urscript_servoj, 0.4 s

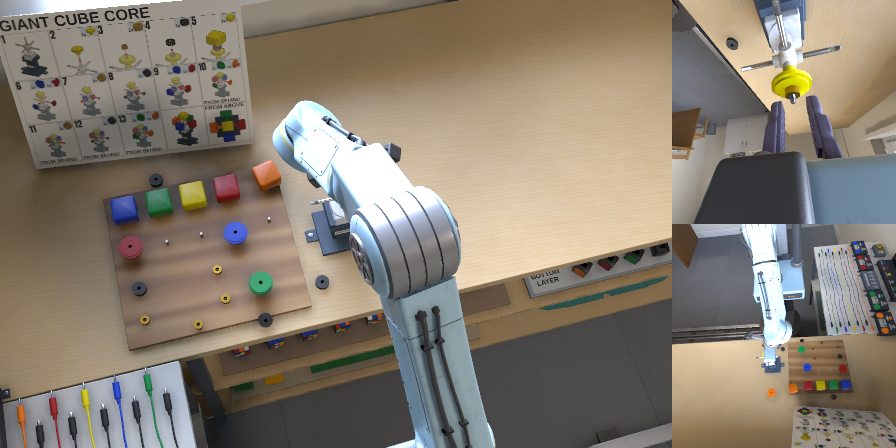R joints -9 38 -2 97 -43 60 -80, 589 -6 223, -1 -38 -92, 100 -1 0, 23. Torso joints 553. Base. Camera 82 234 1336, 36 -16 -92, -28 -96 6
servoj([-0.1486, 0.6573, -0.0338, 1.6973, -0.7573, 1.0547, -1.4011])
rq_move(174)
set_torso([0.553])
set_base([0.000, 0.000, 0.0000])

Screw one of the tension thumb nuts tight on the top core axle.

servoj([-0.2093, 0.6913, -0.0003, 1.6297, -0.8225, 1.0475, -1.4861])
rq_move(139)
set_base([0.000, 0.000, 0.0002])
